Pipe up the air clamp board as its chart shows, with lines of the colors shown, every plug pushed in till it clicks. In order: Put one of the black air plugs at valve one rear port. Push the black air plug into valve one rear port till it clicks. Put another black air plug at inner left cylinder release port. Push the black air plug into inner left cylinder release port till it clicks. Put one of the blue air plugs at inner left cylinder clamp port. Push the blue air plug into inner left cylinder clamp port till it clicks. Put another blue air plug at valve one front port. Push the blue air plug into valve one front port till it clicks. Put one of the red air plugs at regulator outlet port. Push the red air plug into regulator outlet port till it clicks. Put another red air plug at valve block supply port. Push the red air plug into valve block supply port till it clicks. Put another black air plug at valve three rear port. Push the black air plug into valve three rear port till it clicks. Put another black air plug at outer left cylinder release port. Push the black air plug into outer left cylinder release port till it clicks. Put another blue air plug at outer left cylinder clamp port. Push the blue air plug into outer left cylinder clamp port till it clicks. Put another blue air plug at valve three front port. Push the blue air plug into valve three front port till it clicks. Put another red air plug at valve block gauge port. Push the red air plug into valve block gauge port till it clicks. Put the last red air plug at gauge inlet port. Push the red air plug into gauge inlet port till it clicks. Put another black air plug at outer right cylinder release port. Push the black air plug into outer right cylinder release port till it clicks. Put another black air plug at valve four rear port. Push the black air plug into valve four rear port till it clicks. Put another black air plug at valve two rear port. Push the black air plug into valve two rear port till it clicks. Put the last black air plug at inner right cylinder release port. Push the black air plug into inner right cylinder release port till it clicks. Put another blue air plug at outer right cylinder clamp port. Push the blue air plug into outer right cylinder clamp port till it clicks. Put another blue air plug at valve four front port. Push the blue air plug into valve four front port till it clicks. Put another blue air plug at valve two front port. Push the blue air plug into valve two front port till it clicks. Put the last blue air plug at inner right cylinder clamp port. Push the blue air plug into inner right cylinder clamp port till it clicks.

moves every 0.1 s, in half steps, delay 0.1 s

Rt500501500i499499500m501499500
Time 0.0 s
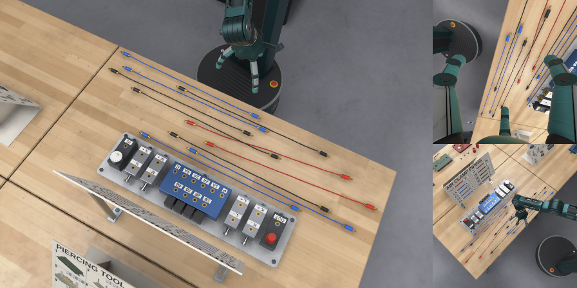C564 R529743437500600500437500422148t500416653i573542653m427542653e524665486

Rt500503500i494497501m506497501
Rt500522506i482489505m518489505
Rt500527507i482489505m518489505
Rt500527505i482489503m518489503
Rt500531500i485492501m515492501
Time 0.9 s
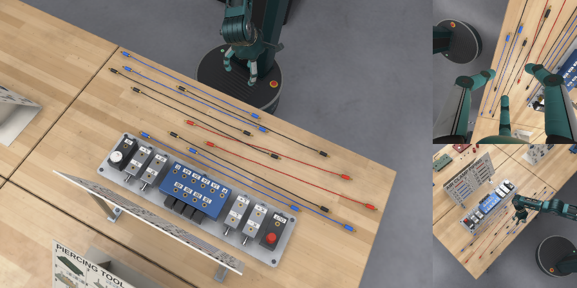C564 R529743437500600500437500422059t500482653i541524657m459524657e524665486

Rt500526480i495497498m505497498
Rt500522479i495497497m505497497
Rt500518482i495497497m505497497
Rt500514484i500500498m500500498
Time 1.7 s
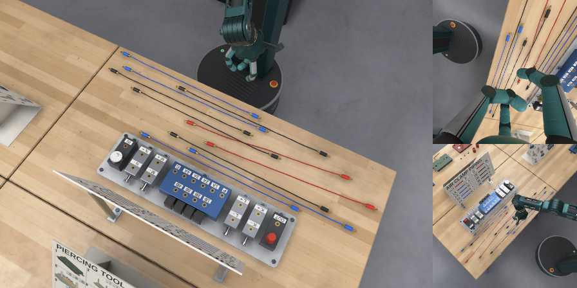C564 R529743437500600500437500422042t500529610i526515654m474515654e524665486

hold
Rt500500496i495497499m505497499
Rt500500496
Rt500500498
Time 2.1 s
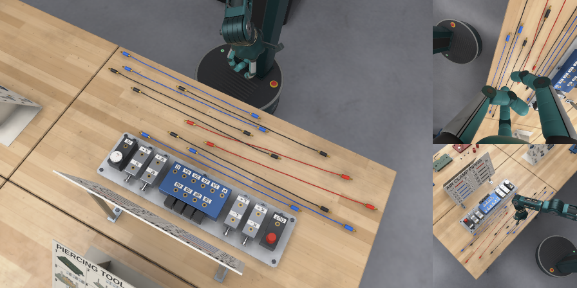C564 R529743437500600500437500422030t500529604i518510653m482510653e524665486

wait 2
Rt500500501
R497502497498500499500
R488506492494498500500t500500502
R475514487490494499500
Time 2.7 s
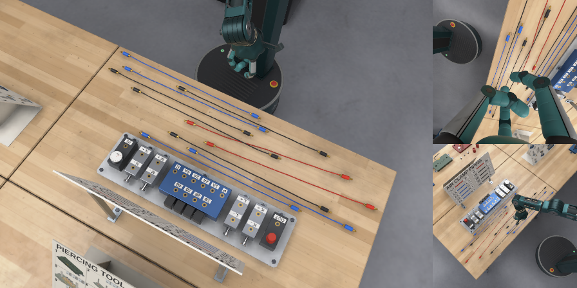C564 R529743437500600499438499422029t500529604i517510652m483510652e523665486

R462520479485492500500t500501502
R449526474481488501500
R438528470477486502500e470556512
R427532472474482503500e466566520
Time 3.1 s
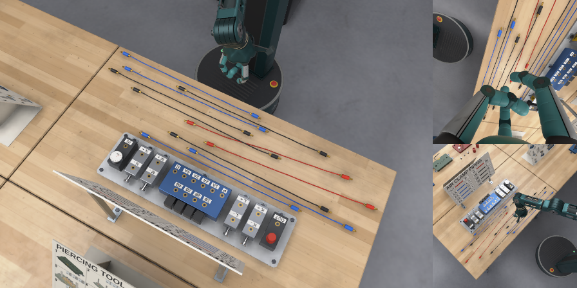C564 R520747432500599487443490418030t500530606i517510652m483510652e518673488

R416534473472480505500e462564527
R409534477469478508500e459568530
R400532487468474510500
R397530499469472514500
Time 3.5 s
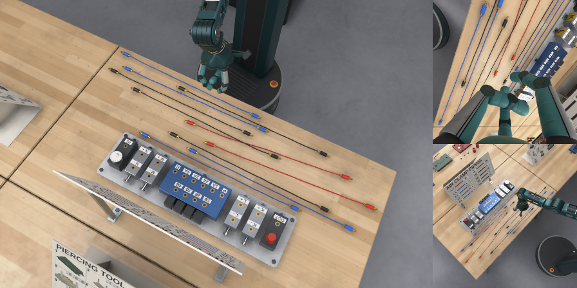C564 R502754426500594467457470415030t500530606i517510652m483510652e510687494

R394530510470470519500
R396526525473470522500
R398520539479470523500
R405518553482468526500
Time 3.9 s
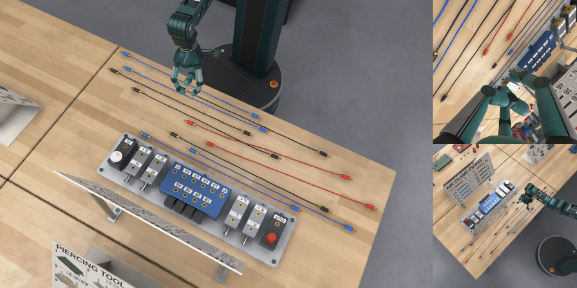C564 R479760429498585448482449416030t500530606i517510652m483510652e502703506

R410514564486468527500
R419512575490470528500
R428508580495474528500
R437508584498476529500
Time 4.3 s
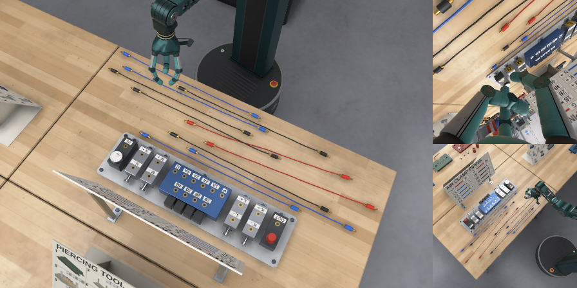C564 R460763443495580440512441420030t500530606i517510652m483510652e500717521

R448504585501478527500
R458504584504480524500
R467502576507484521500
R473500567507486519500
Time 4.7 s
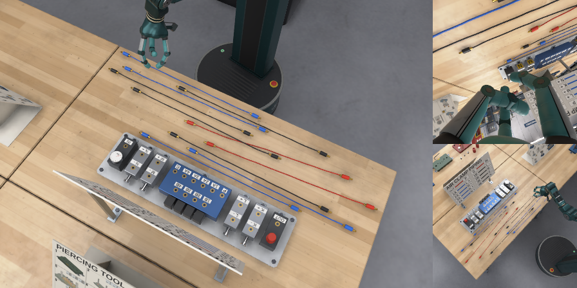C564 R449763461490579440535446424030t500530606i517510652m483510652e501726533

R480500557506490514500
R486500544505492512500
R490498530504494507500
R495500517503498505500
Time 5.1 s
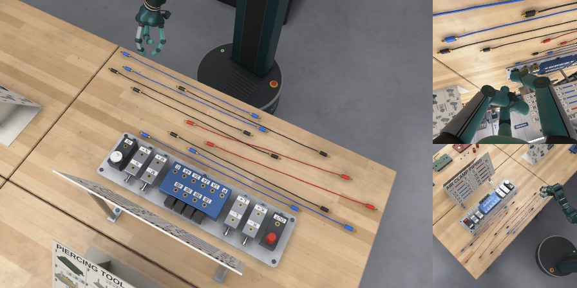C564 R445763473487580442546453425030t500530606i517510652m483510652e503729539

hold
hold
hold
hold
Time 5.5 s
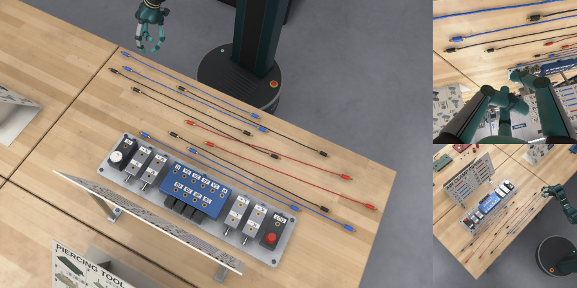C564 R445763474486581443547455424030t500530606i517510652m483510652e504730540

B500500501
B500500507
B500500518
B500500530
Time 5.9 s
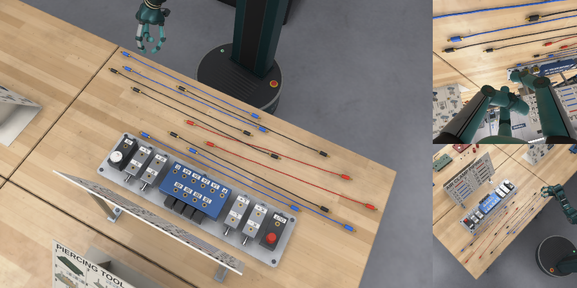C564 R447763472487581442549455425030t500530606i517510652m483510652e505730539

B500500541
R503500497 B500500550
B500500559
B500500566
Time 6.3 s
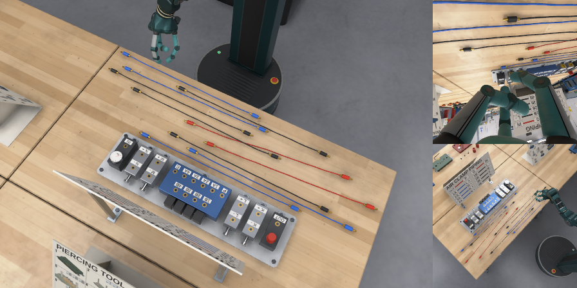C564 R465763459495581441559455433030t500530606i517510652m483510652e512730533

B500500572
R502498501500498500500 B500500576
B500500579
B500500581
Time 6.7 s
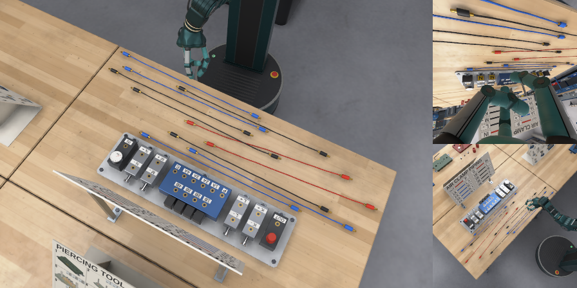C564 R495763444509581442573455448030t500530606i517510652m483510652e524730528

B500500580
B500500578
B500500574
B500500570
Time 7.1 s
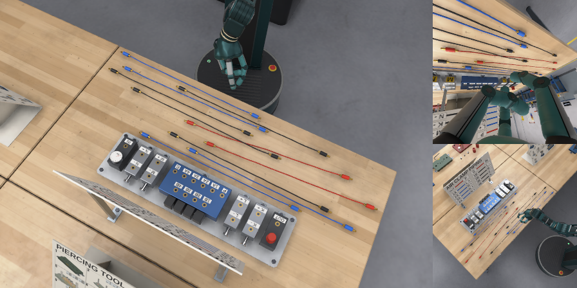C564 R530763437522581445583455466030t500530606i517510652m483510652e539730524

B500500562
B500500553
R498500499 B500500544
B500500534
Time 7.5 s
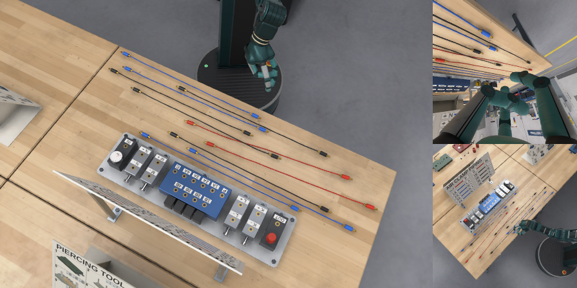C564 R554763436531581450587455480030t500530606i517510652m483510652e549730524

B500500524
R498500499 B500500512
R496500499500502500500 B503500503
B510500499
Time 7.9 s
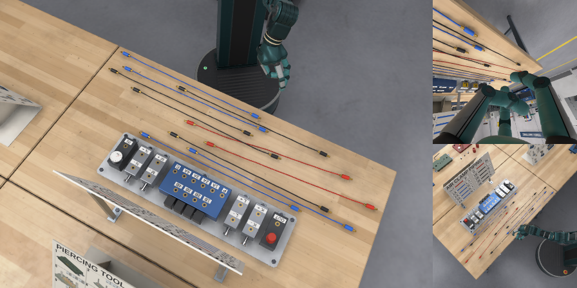C564 R561763437533581451588455484030t500530606i517510652m483510652e552730524

B521500499
B531500500
R502506492 B541500500
B549500500
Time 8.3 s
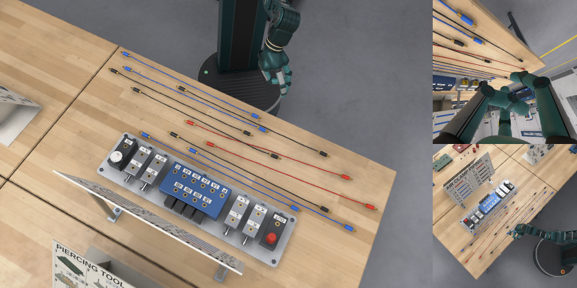C564 R562763425533581451588455484030t500530606i517510652m483510652e553730512

B556500500
B562500500
B566500500
B569500500
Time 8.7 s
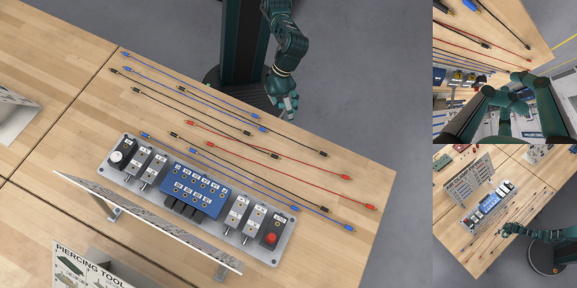C564 R566763399533581451588455484030t500530606i517510652m483510652e557730487

B569500500
B567500500
B565500500
B561500501
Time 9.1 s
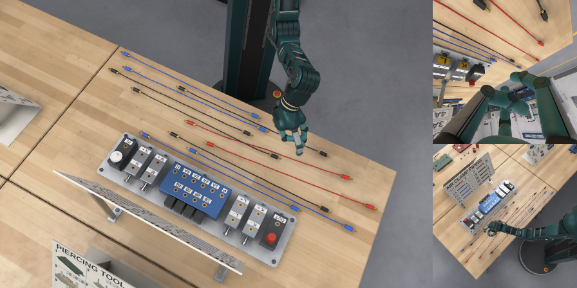C564 R571764370533581451588455483030t500530606i517510652m483510652e562730458

B555500501
B548500500
B540500500
B530500500
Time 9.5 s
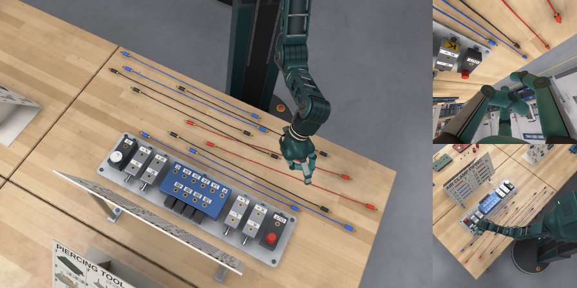C564 R574764349533581451588455484030t500530606i517510652m483510652e565730437

B519500500
B509500500
B502500495
B499500484
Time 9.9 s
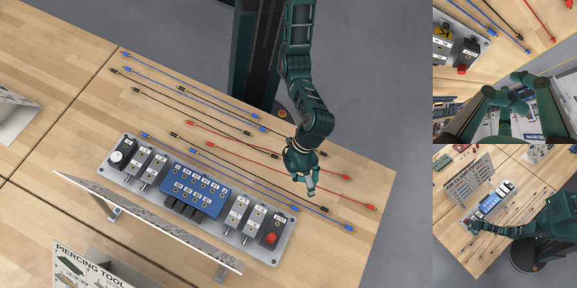C564 R575764344532581451588455483030t500530606i517510652m483510652e566730432

B499500470
R496500499 B500500457
B500500446
R497502497 B500500437
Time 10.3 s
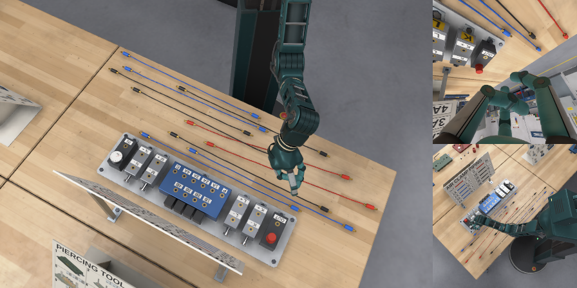C564 R557763344526581447585455473030t500530606i517510652m483510652e558730432

B500500430
B500500425
R499498502 B500500423
B500500423
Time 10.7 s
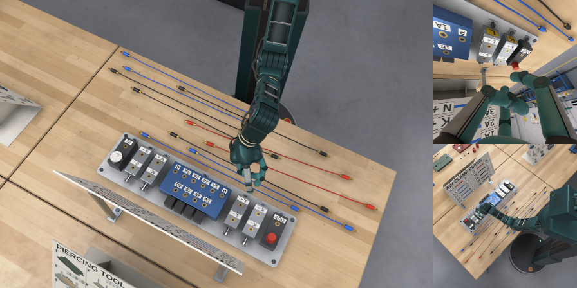C564 R524763348515581443577455456030t500530606i517510652m483510652e545730433

B500500426
B500500432
B500500439
B500500448
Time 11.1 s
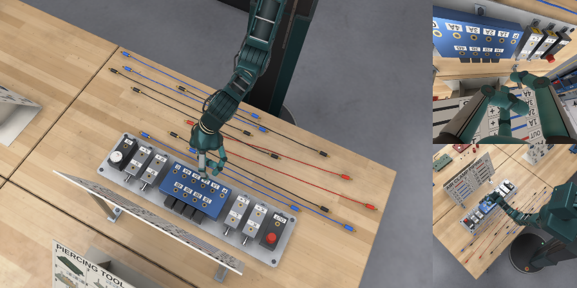C564 R495763358503581441567455441030t500530606i517510652m483510652e533730438

R502500501 B500500459
B500500472
R502500499 B500500486
R505500497
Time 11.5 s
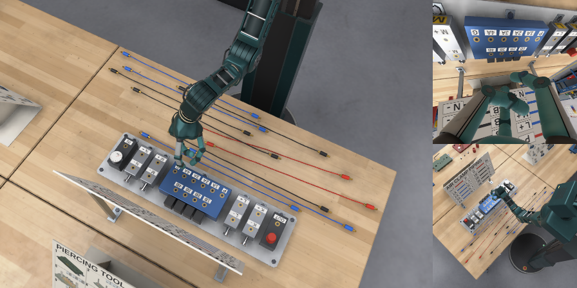C564 R483763364497581441561455435030t500530606i517510652m483510652e528730440

hold
hold
hold
hold
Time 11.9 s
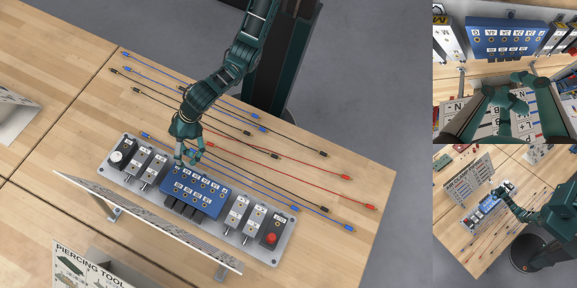C564 R484763364497581441561455435030t500530606i517510652m483510652e528730440

hold
R485502510495502496500
R466504524488506491500
R437508549480512482500
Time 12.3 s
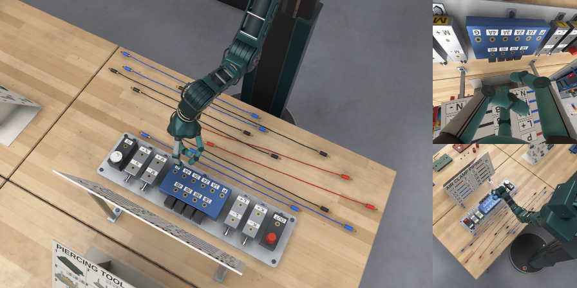C564 R480764366499579438558450436030t500530606i517510652m483510652e527730442

R413512567471516476500
R402512577466518472500
R407512576466518474500
R428508559474514481500
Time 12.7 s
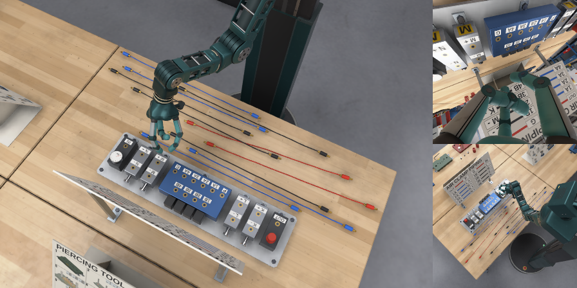C564 R461766381504562422539427444030t500530606i517510652m483510652e519732454

R457506536482510489500
R481502516
hold
hold
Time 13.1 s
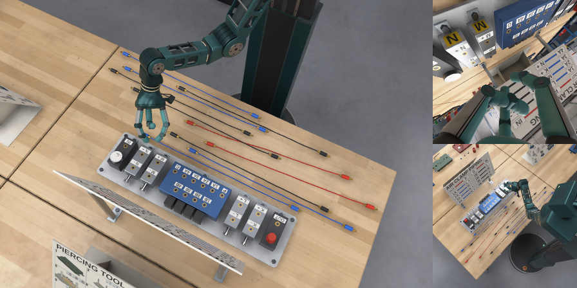C564 R455766386503555417533421448030t500530606i517510652m483510652e516731457

hold
R501500502505498504500
R505500505514496508500
R512500509529490516500
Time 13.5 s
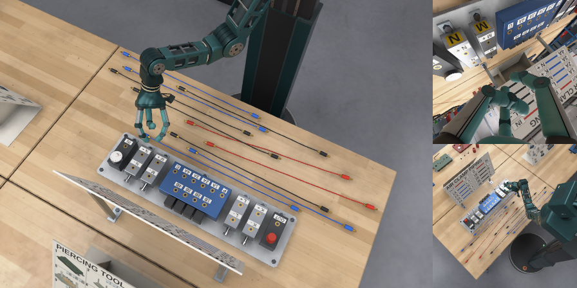C564 R456767386503559420536424445030t500530606i517510652m483510652e516731456

R517498513539486523500
R522496517548484530500
R524498519553484533500
R525498521555484534500
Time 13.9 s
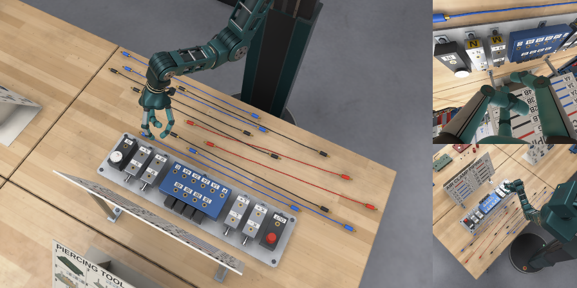C564 R460767391496583444555455430030t500530606i517510652m483510652e520732451

R525498521553484533500
R525498521553482533500
R527498522555482534500
R529498522555484534500
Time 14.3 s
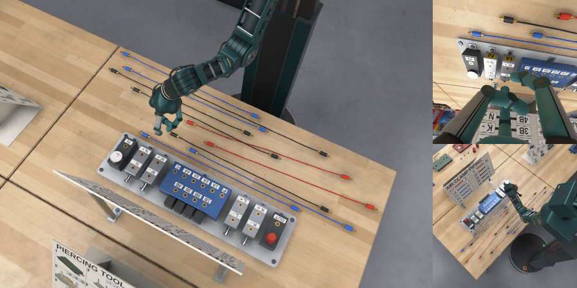C564 R465767396478595478570500429030t500530606i517510652m483510652e528732447

R529498524555484534500
R529498524555484536500
R529498524555482536500
R527498524552484531500
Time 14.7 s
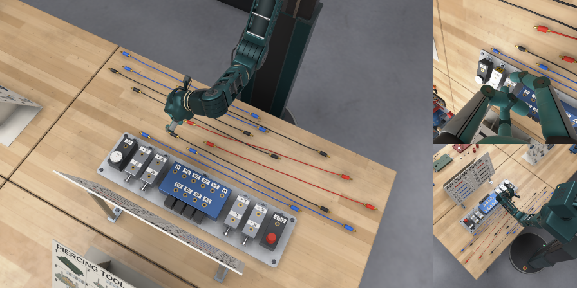C564 R470766402455588511572544447030t500530606i517510652m483510652e536734446

R523498523545486527500
R516498517532490521500
R511500511521494514500
hold
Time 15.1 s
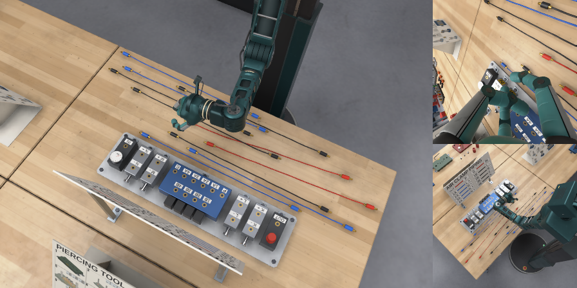C564 R474765407440575528567566467030t500530606i517510652m483510652e541735447

R502500501502498501500
R500500500
R500500500500500500500
hold
hold
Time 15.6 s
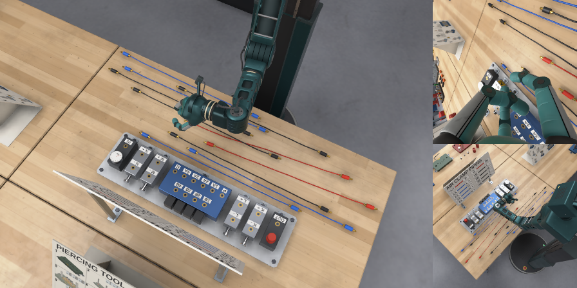C564 R474765407439574529567567468030t500530606i517510652m483510652e541735447

R500502500
R500508500e500508500
R500520500e500520500
R500534500e500534500
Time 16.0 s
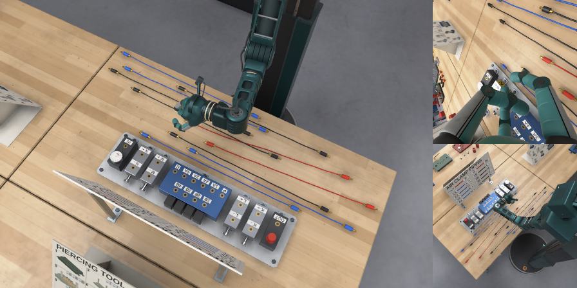C564 R474767407440574529567567468030t500530606i517510652m483510652e541737447

R500546500e500542500
R500556500e500544500
R500550500e500542500
R500542500e500542500
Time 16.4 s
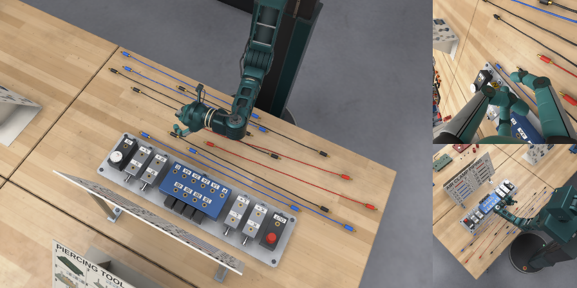C564 R474778407440574529567567468030t500530606i517510652m483510652e541746447

R500538500e500542500
R500540500e500542500
R500542500e500542500
R500544500e500542500
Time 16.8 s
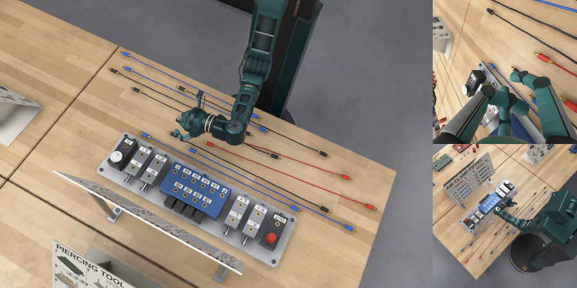C564 R474787407440574529567567468030t500530606i517510652m483510652e541755447

R500542500e500542500
R500538500e500542500
R500536500e500542500
R500530500e500542500
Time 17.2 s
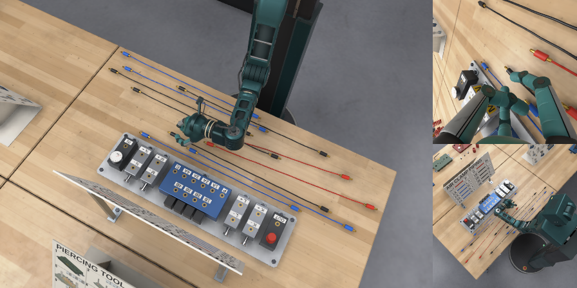C564 R474795407440574529567567468030t500530606i517510652m483510652e541764447

R500518500e500528500
hold
hold
hold
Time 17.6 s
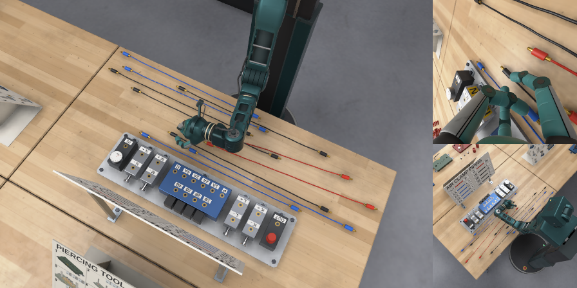C564 R474797407440574529567567468030t500530606i517510652m483510652e541768447

hold
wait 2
R499502502
hold
hold
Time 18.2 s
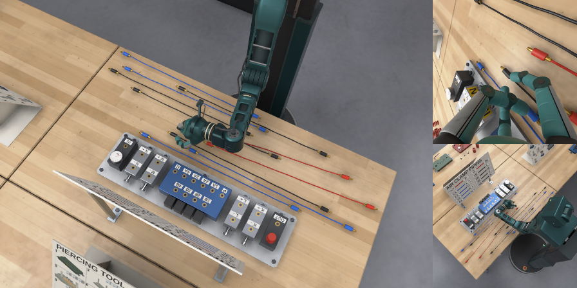C564 R474798407440574529567567468030t500530606i517510652m483510652e541768448

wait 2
R496506501500502500500
R489512503
R481522507500504500500
R478528511500506500500
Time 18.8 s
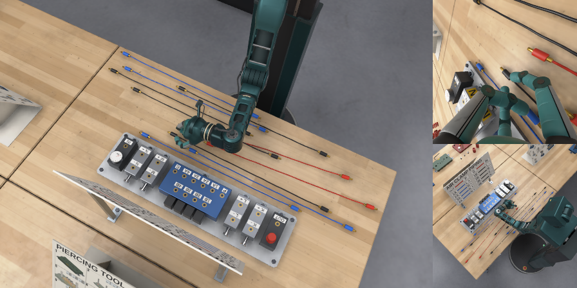C564 R473799408440574530566567467030t500530606i517510652m483510652e540767447

R481524509
R488516507
R495508503
hold
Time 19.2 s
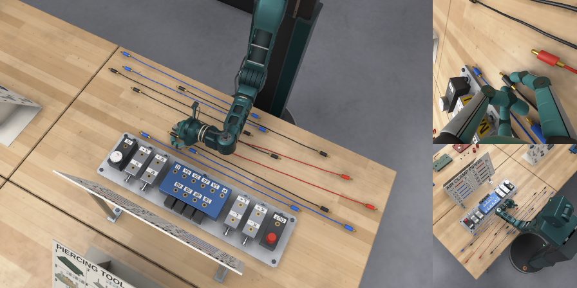C564 R469804409440574531566567465029t500530606i516509652m483510652e539767447

R499504502i501501501m499501501
Ri502501501
Ri503502502m498501502
Rm497502502
Ri492496500m508496500
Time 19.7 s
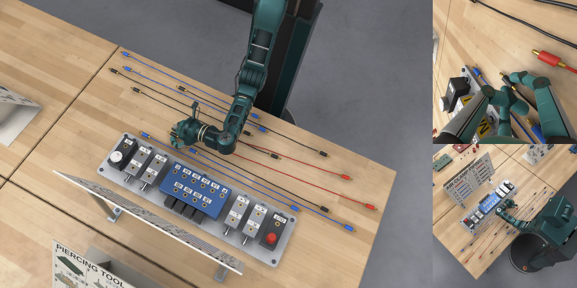C564 R469804409440574531566567465028t500530606i516509652m484509652e539767447

Ri488493496m513493495
hold
Ri493497497m508497496
Ri493497497m508497496
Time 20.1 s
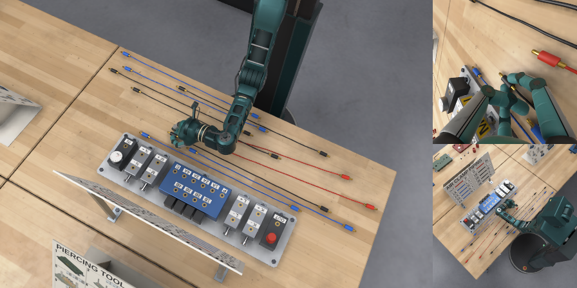C564 R469804409441574531566567465022t500530606i512507652m488507652e539767447

Ri493498497m508497496
Ri493498497m508497496
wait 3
R500500500
R500498500
R498496499
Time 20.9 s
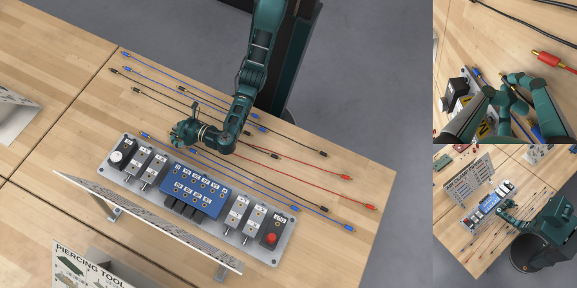C564 R469804409441574531566567465023t500530606i513507652m488507652e539767447

hold
R500498500
hold
Rt500499498i491495497m509495497
Rt500499499i485491492m515491492
